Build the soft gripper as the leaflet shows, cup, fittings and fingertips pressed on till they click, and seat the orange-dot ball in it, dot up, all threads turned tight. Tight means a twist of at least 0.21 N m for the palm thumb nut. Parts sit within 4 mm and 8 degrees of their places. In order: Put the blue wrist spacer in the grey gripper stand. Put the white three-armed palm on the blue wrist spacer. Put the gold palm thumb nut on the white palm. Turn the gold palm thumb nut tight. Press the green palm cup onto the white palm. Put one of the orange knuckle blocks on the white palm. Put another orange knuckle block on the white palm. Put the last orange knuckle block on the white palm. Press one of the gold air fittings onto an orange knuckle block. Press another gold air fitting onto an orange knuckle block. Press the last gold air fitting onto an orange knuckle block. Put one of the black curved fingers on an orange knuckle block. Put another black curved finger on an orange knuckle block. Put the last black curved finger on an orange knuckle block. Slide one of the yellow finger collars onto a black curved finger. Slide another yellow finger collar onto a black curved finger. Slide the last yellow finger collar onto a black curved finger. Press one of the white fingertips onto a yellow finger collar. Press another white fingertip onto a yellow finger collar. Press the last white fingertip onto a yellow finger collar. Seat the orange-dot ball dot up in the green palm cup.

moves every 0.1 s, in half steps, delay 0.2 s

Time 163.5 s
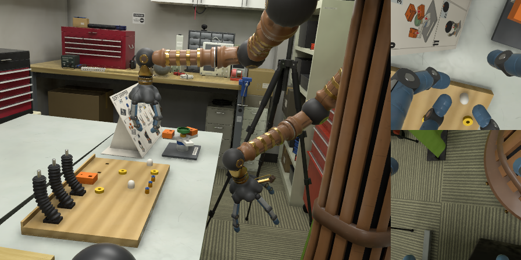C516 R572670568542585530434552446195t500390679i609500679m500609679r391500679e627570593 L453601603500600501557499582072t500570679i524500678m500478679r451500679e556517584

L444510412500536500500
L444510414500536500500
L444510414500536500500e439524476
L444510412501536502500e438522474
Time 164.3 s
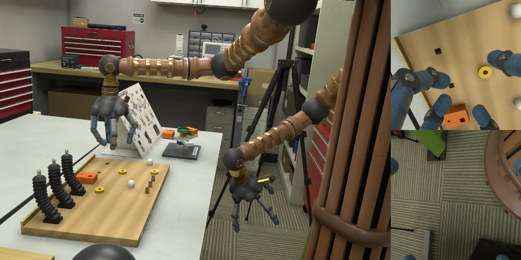C516 R572670568542585530434552446195t500390679i609500679m500609679r391500679e627569592 L427606565500600500592500538072t500570679i524500678m500478679r451500679e531529575

L447522417501536502500e440526457
L453530424501534502500e443526454
L464542442501532502500e458528456
L476550459499526502500e472528462
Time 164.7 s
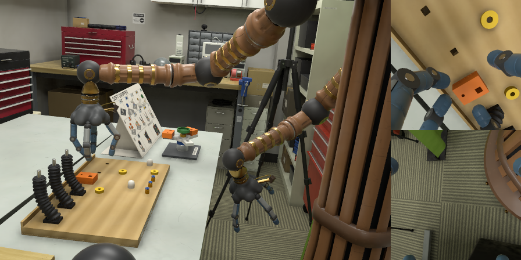C516 R572670568542585530434552446195t500390679i609500679m500609679r391500679e627570593 L413612544501600500600499507072t500570679i524500678m500478679r450500679e516534566

L490552480499514502500e486524473
L499548496
L502538499
L504526499
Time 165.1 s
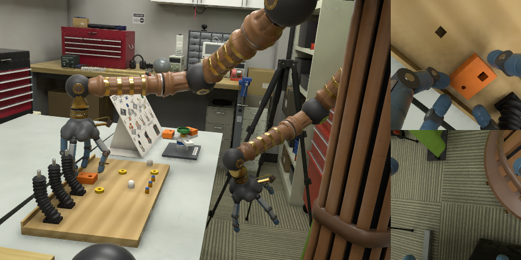C516 R572670568542585530434552446195t500390679i609500679m500609679r391500679e627569593 L408622536501600500600499491072t500570679i524500678m500478679r450500679e509540558

L504512499
Lm499495502
Lm499491504
hold
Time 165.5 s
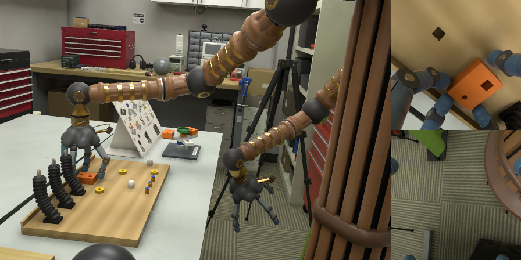C516 R572670568542585530434552446195t500390679i609500679m500609679r391500679e627569593 L408628536500600500600500492068t500570679i524500678m500482677r450500679e510542556

hold
L502500499t500496500i497500500m500500502r504500500
Lt500491500i491500500m500506502r509500500
L502494499t500488500i489500500m500502501r512500500
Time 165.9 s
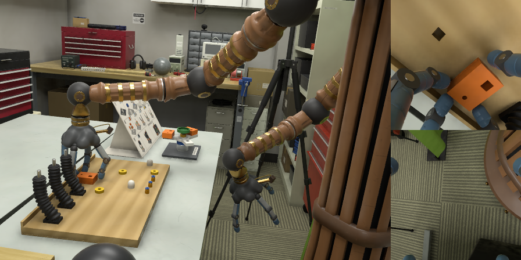C516 R572670568542585530434552446195t500390679i609500679m500609679r391500679e627569592 L408628537500600500600500492069t500570679i524500678m500481677r451500679e510543556

L502486499t500488500i495500500m500504500r512500500
L502478499t500498499i496500497m500505497r504500498
L502472499t500493498i487501491m500515492r512501494
L505466503500506500500t500487497i479501487m500522487r520501491
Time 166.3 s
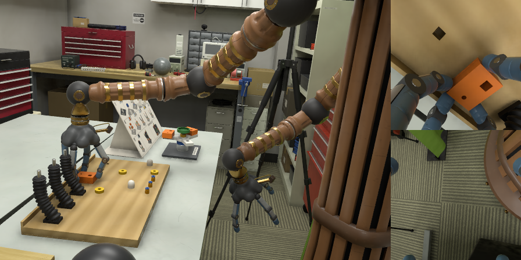C516 R572670568542585530434552446195t500390679i609500679m500609679r391500679e627570592 L408627536500600500600500492058t500562679i519499680m500484679r457499681e510542556

L510462507500514500500t500484497i478500487m500521487r522500491
L524458518500524500500e520494517
L538456531500534500500m500519488e536498523
L554458543500542500500t500484496e552506522
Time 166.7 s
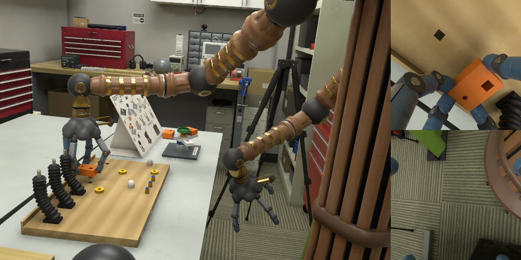C516 R572670568542585530434552446195t500390679i609500679m500609679r391500679e627569593 L409620538500600500599500484056t500562679i518500678m500487678r458500679e511541558

L567462553500548500500e564514521
L576468561499554498500e571518517
L581474566499556498500e574520512
L583476570499558498500e575520508
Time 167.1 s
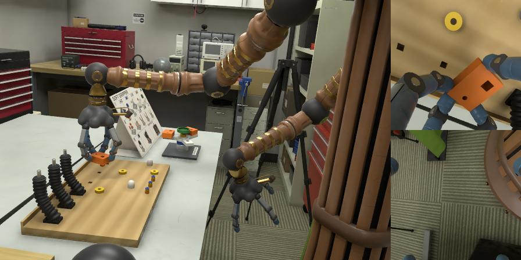C516 R572670568543585530434552446195t500390679i609500679m500609679r391500679e627570593 L422611548499600500588501452056t500562679i518500678m500487678r458500679e523543563

L583478570499558498500e573520502
L584478569499558498500e570518498
L584478569499558498500e567518495
L583478570499558498500e566502506
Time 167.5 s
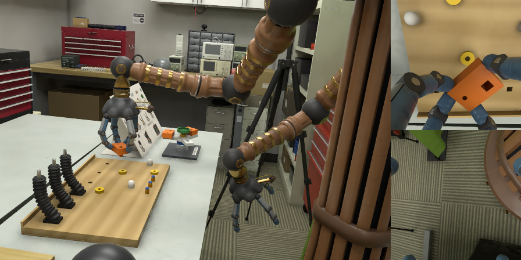C516 R572670568543585530434552446195t500390679i609500679m500609679r391500679e627570593 L440606564499600500558501419056t500562679i518500678m500487678r458500679e542548565

L584480569499558498500e568482520
L584478569499556498500e570468528
L583478570499556498500e570460528
L583476570499558498500e566464520
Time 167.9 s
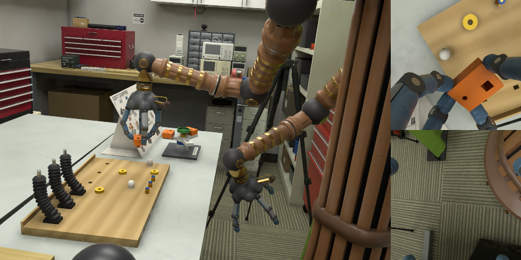C516 R572670568543585530434552446195t500390679i609500679m500609679r391500679e627570592 L458602579499600500517500401056t500562679i518500678m500487678r458500679e559549566

L584476569499558498500e562478507
L584478567500558500500e563474509
L582478568500558500500e558476506
L583478570499556498500e549484498
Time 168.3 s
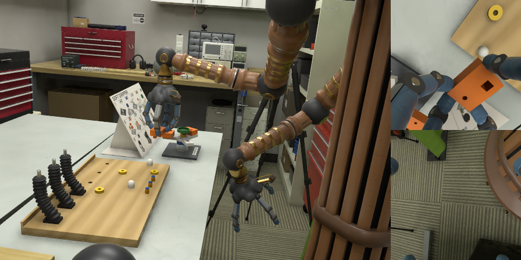C516 R572670568542585530434552446195t500390679i609500679m500609679r391500679e627570592 L476597595500600500472500404056t500562679i518500678m500487678r458500679e575543569

L582480568500556500500e551470504
L582484568500556500500e549472503
L580488567500554500500e536490496
L571496559500550500500e526502490
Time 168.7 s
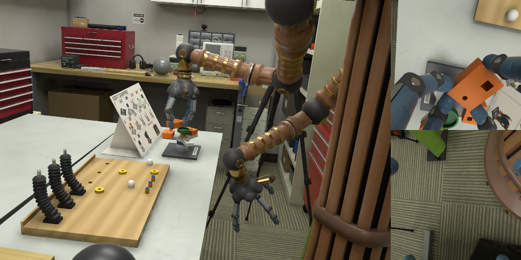C516 R572670568542585530434552446195t500390679i609500679m500609679r391500679e627570592 L494593611500600500433500425056t500562679i518500678m500487678r458500679e588537570

L560508549501544498500e518506489
L543524533501534498500i480500488m501518489r522500491e507512488
L524536518502526499500e501518487
L510534507502514499500
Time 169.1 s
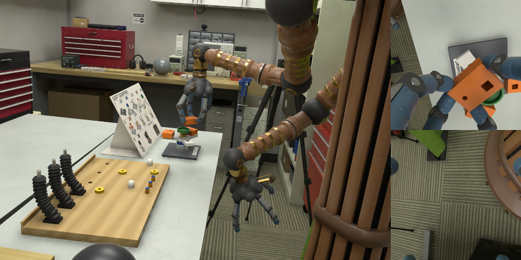C516 R573670568542585530434552446195t500390679i609500679m500609679r391500679e627570593 L509594623500600500411500454056t500562679i518500678m500487678r458500679e596537568

L502526499
L501512498
hold
L499498498
